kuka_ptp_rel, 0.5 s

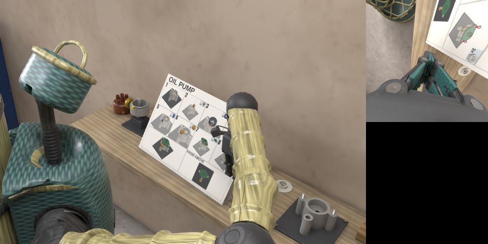R joints 124 33 84 115 121 90 -46, 565 -10 147, 0 0 -100, 82 58 0, 0. Torso joints 337. Camera 241 -966 975, 14 82 -55, 99 -15 3

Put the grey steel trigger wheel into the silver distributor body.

PTP_REL {A1 -3.82, A2 1.43, A3 0.30, A4 -3.07, A5 -3.84, A6 1.59, A7 -18.04}
GRIP(51.3)
